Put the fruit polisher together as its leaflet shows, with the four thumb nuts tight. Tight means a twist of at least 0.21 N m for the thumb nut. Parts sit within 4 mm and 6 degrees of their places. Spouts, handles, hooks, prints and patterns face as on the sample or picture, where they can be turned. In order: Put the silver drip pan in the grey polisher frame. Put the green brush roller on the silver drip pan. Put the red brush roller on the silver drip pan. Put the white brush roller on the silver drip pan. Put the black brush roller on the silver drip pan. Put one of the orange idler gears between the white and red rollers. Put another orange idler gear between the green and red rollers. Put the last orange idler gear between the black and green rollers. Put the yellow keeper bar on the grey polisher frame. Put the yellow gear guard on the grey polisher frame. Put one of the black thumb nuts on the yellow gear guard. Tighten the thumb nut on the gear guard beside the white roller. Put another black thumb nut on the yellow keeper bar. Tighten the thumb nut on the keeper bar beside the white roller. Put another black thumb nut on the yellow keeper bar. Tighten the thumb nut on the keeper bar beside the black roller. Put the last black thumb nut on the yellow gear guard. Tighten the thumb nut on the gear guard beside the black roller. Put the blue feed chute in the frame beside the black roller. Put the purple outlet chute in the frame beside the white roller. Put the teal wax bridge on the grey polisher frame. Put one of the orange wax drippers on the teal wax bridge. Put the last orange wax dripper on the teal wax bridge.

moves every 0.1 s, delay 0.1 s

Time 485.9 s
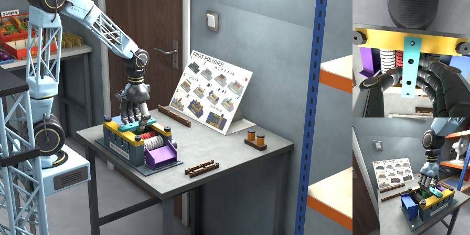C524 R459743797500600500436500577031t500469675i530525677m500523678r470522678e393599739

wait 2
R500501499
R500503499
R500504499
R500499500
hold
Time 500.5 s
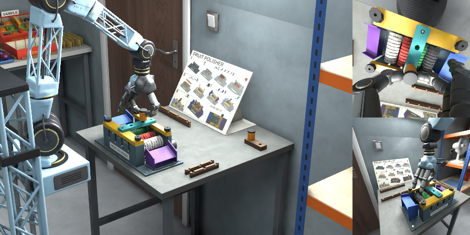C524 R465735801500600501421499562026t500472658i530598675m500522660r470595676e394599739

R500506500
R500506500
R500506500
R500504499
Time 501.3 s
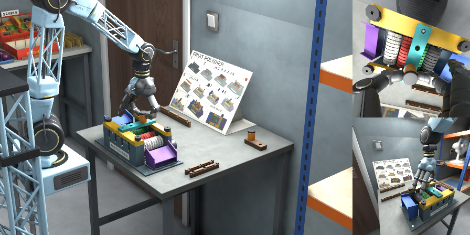C524 R465737801500600501421499562026t500472657i530598675m500522659r470595676e395600740

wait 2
Rt500503500m500494498
Rt500501500m500499500
Rt500499500m500501500
hold
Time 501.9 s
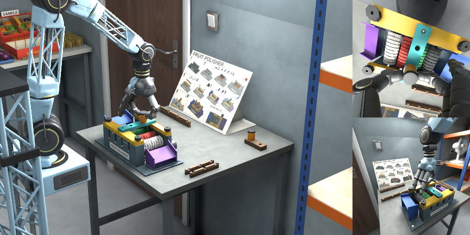C524 R465737801500600501421499562028t500472658i530598675m500523660r470595676e395600740

Rt500499499m500500499
Rt500499500m500501500
Rt500495500m500504500
Rt500490502i500513492m500511500r500514492
Rt500491502i500519488r500520489
Rt500496500i500520487m500507500r500520488
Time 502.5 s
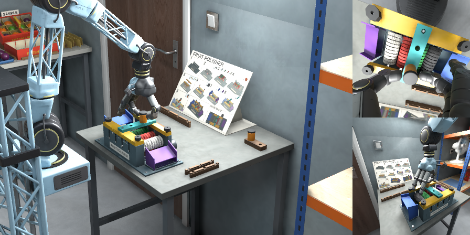C524 R465737801500600501421499562042t500465658i530604672m500530660r470601673e395600740

Ri500514489r500517488
Ri500508493r500511491
R500497500i500505495
R500490500r500504497
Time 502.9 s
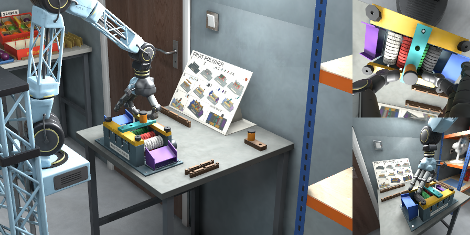C524 R465737801500600501421499562048t500463658i530622659m500535660r470622659e395600740

R500481500i500502498
R501473499500502500500
R506473497500505500500
R517482492500509500500
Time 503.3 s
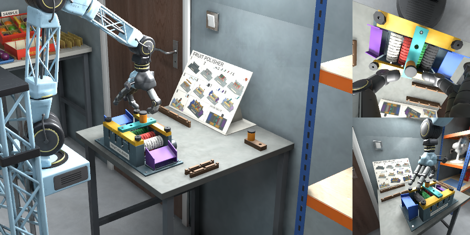C524 R466729801500600501422499563048t500463658i530624657m500535660r470625657e391599738

R530495486499512500500
R545506479499515500500
R553513475500516500500
R558516472500517500500
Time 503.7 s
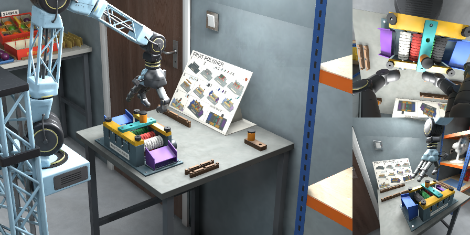C524 R479727795500600500435500576048t500463658i530624657m500535660r470625657e395600739

R560517473500518500500
R562517476499518499500
R564518481499518499500
R565518489499518499500
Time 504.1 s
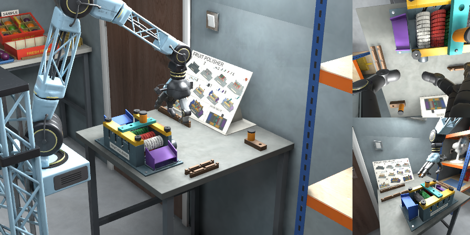C524 R504734785499600500455499589048t500463658i530624657m500535660r470625657e414604741

R565519497500518499500
R565519506500519498500
R564519514500520498500
R563519522499521498500
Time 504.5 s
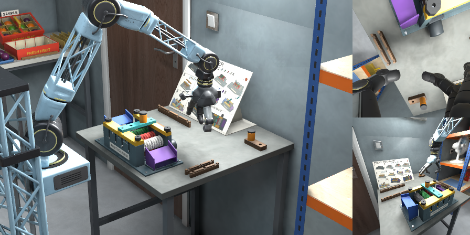C524 R530741785499600500481500598048t500463658i530624657m500535660r470625657e436613745

R561519528499521499500
R559518533500520498500
R557517536500519498500
R555516539500519498500
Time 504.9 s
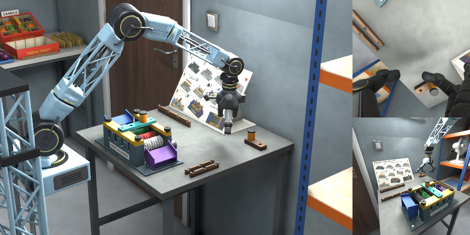C524 R555749796499600500510500600048t500463658i530624657m500535660r470625657e457628755

R550516539500517499500
R542514535500514499500
R533510528500511498500
R523506521501508498500
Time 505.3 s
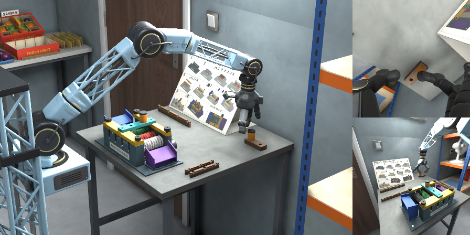C524 R574755810499600499532501595048t500463658i530624657m500535660r470625657e472647767

R515504514501505499500
R509502508
R505502505500501499500
hold
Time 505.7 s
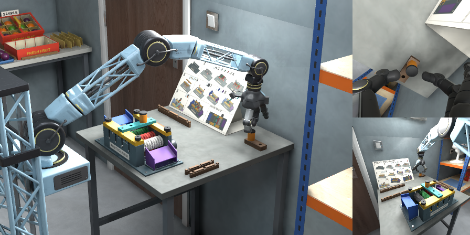C524 R580756815499600500538501592048t500463658i530624657m500535660r470625657e477656772

hold
hold
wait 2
R499506500t500501501m500499500
R499512500t500502500i500498502m500496499r500498501
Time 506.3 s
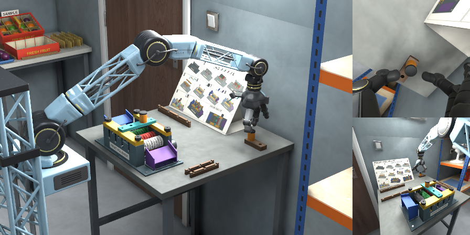C524 R580756815500600500539500592048t500463658i530624657m500535660r470625657e477656772

R499515500t500501500i500501500m500499500r500500499
R499514500t500501500i500500501m500498500r500500499
R499511500i500501500m500501501r500502498
R500507500
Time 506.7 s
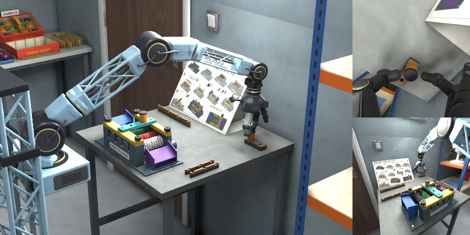C524 R579762815500600500539500592045t500464658i530625657m500533659r470623658e478658772

R500503500r500501500
hold
hold
hold
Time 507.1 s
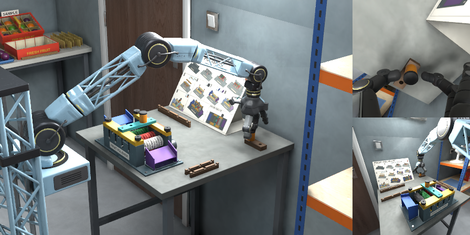C524 R579764815500600500539500592045t500464658i530624657m500533660r470626656e478658772

Rt500502500m500496500
Rt500503500m500495500
Rm500495500
Rt500505500m500495500
Rt500506500m500495500
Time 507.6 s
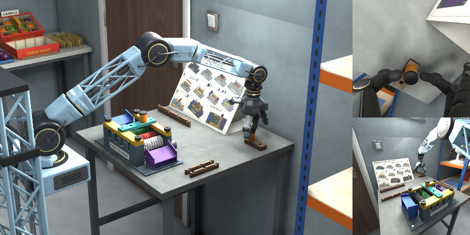C524 R579764815500600500539500592039t500466658i530625657m500529660r470625657e478658772

Rm500495500
Rt500504500m500495500
Rt500503500m500499500
Rt500500498i500499501m500497498
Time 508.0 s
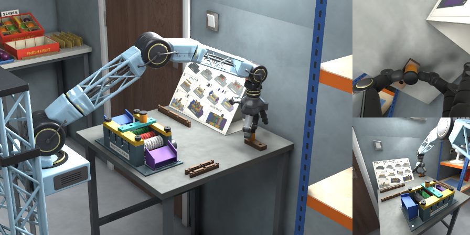C524 R579764815500600500539500592029t500471659i530625657m500524661r470625657e478658772

Rt500502498i500494505m500493497r500496503
Rt500504497i500493506m500490495r500492507
Ri500492506m500491496
R500496500t500506498i500492506m500490497r500492506
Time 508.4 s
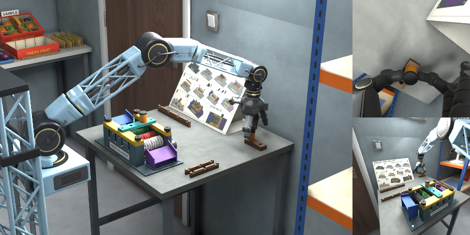C524 R579764815500600500539500592027t500472657i530619662m500522659r470620661e478658772

R500489500i500492506m500491497r500492506
R500477500i500492505r500492506
R500465499i500492505r500492505
R500455499i500492505r500494504
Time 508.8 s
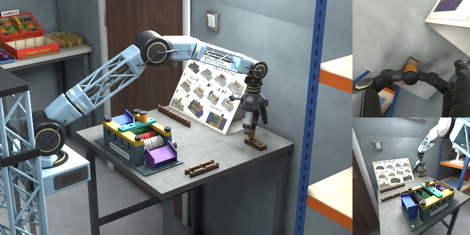C524 R579758815500600500539500592027t500472658i530609669m500522660r470611668e478657772

R500448500i500492505r500497502
R496452499500498500500i500492505r500496502
R489463495500495500500i500494503r500497501
R477476489500493500500
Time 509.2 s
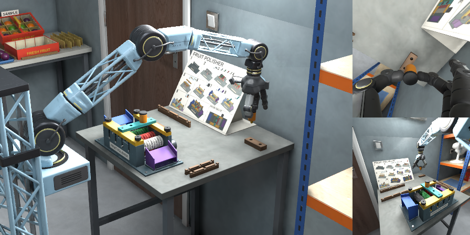C524 R578738815501600500537500593026t500472657i530600674m500522660r470604672e474651770

R464485483500493500500r500496502
R452490478500492501500i500498501r500494503
R446492474500491501500
R443492472500491501500
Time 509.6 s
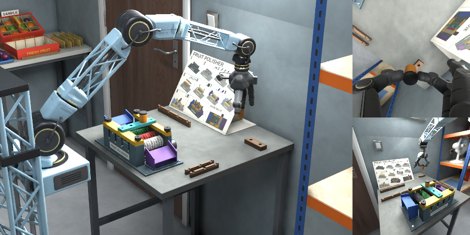C524 R563733807501600500527500596026t500472657i530597676m500522660r470599675e463636764

R441492472500491501500i500498500m500490496r500497501
R439491475500490501500
R438491477500490501500
R437491480500490501500
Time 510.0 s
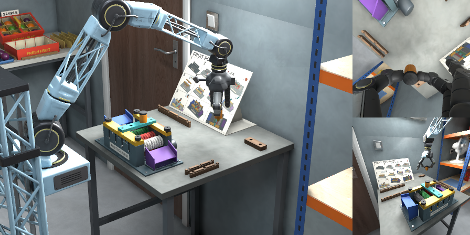C524 R539730797501600500513500599026t500472658i530594676m500522660r470595676e443618754

R435491483500490501500
R435492488500490501500
R434491492499490502500
R434491496499490502500
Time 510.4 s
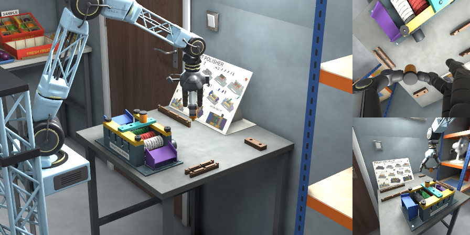C524 R513727790502600501499499600026t500472658i530594676m500522660r470595676e422606746

R434491500500490501500
R434491502500490501500
R434492505500490501500
R435493507500489502500
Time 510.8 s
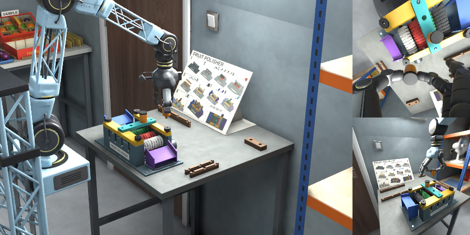C524 R486723789502600500484500599026t500472658i530594676m500522660r470595676e399600739

R435495507500489502500
R440500507500489501500
R452510506500490501500
R467517505499492501500
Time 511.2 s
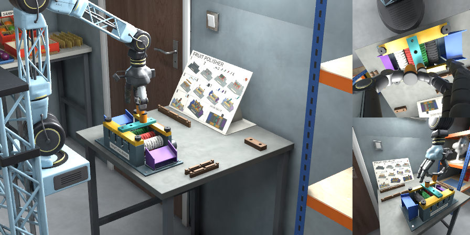C524 R461723791502600500469500595026t500472658i530594676m500522660r470595676e379598733

R483519503500495502500
R493516502500497501500
R498510500500498501500
R499506500
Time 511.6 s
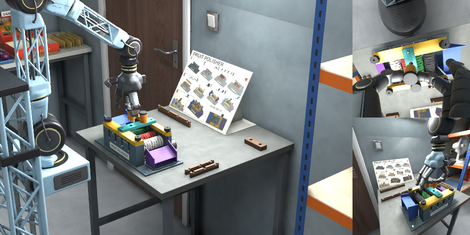C524 R454730792501600500463501593026t500472658i530594676m500522660r470595676e377599732

R500502500
hold
hold
hold
hold
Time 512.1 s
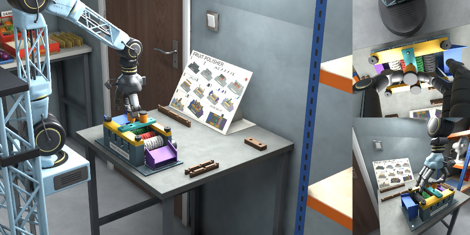C524 R454731792500600500462500593026t500472658i530594676m500522660r470595676e378599732

R500501500
R499503500501500499500
R498505500502500499500
R498505500
R499505500
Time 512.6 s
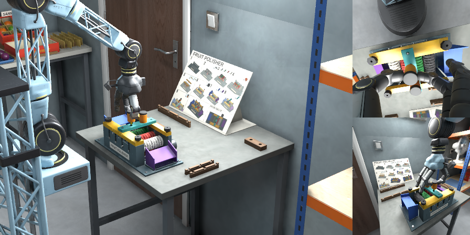C524 R454732792501600501462500593026t500472658i530594676m500522660r470595676e377599732

R500506500
R500506500
R500506500
R500506500
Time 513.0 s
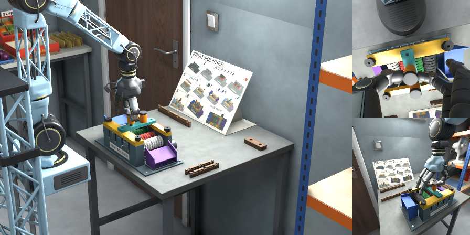C524 R453734792501600501462499593026t500472658i530594676m500522660r470595676e379598733

R500506500
R500506500
R500506500
R500505500
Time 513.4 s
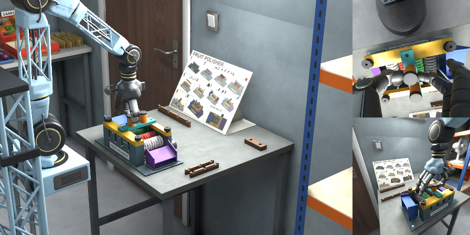C524 R453737792501600501462499593026t500472658i530594676m500522660r470595676e380599734

R500499500
hold
hold
hold
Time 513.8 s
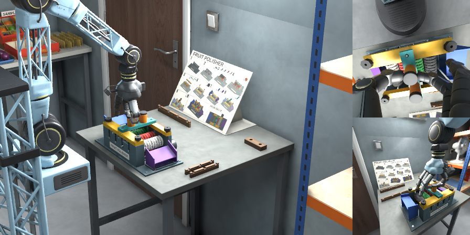C524 R453737792501600501462499593026t500472657i530594676m500522660r470595676e380599734

R500500500
hold
Rt500504499m500492496r500499500
Rt500501500m500497499r500499500
Rt500499500m500500501r500501500
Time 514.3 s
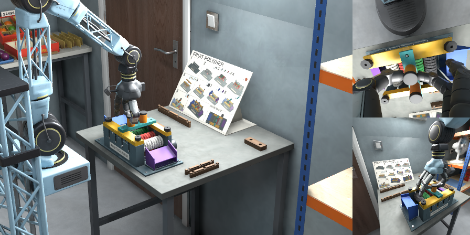C524 R453737792501600501462499593026t500472657i530594676m500522660r470595676e380599734

Rm500501500r500501500
Rt500499500
Rm500501500
Rt500497500i500502499m500503500r500502499
Rt500492501i500511495m500509499r500511494
Rt500489503i500516491m500512500r500517491
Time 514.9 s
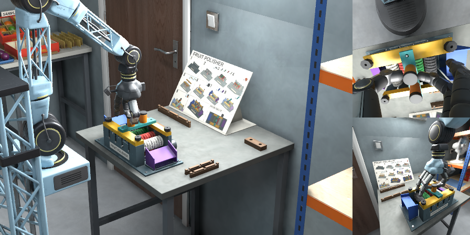C524 R453737792501600501462499593032t500469658i530595675m500525660r470596676e380599734

Rt500489509i500520488m500512506r500516490
Rt500493509i500518488m500510509r500516489
Rt500497506i500514490r500513490
Rt500498503r500510492
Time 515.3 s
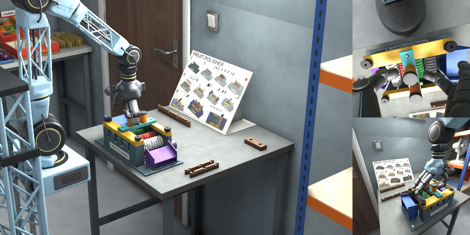C524 R453737792501600501462499593059t500458666i530618662m500540667r470617663e380599734

Rt500497502i500504496
Rt500500499
Ri500502499
R500499500t500502498r500501499
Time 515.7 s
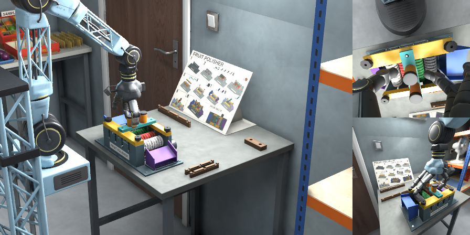C524 R453737792501600501462499593062t500456668i530623657m500541669r470624658e380599734

R500494500
R500486500
R500474500
R500463499
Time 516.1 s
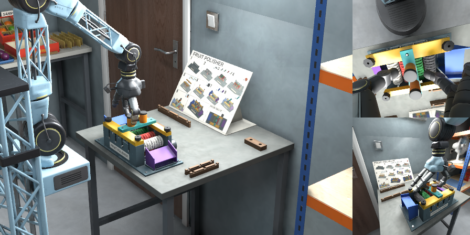C524 R453734792501600501462499593060t500457667i530625657m500541669r470625657e379598733

R500453499
R500448500
R501451500
R501460500
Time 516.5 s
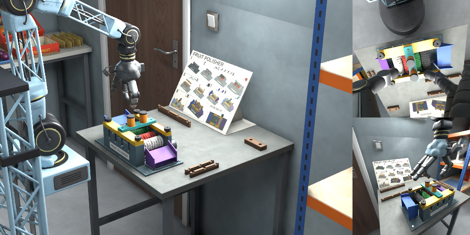C524 R453714792502600502462499593060t500457667i530625657m500541669r470625657e369599728

R501472500
R500481500
R500489500
R500493500
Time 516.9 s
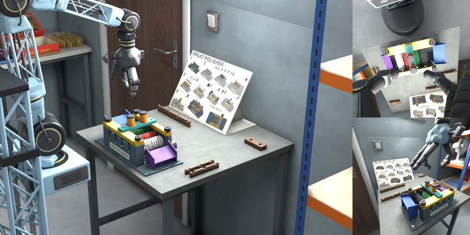C524 R453703792501600501462499593060t500457667i530625657m500541669r470625657e364600725

hold
hold
hold
hold
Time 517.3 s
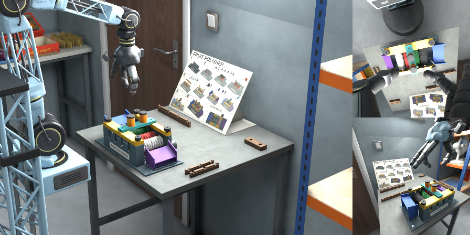C524 R453702792501600501462499593060t500457667i530625657m500541669r470625657e364600725

hold
hold
hold
hold
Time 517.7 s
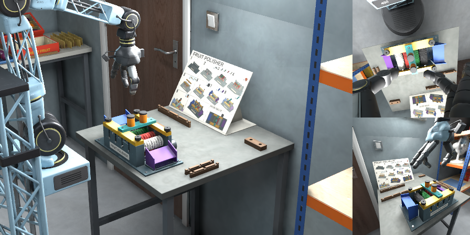C524 R453702792501600501462499593060t500457667i530625657m500541669r470625657e364600725

hold
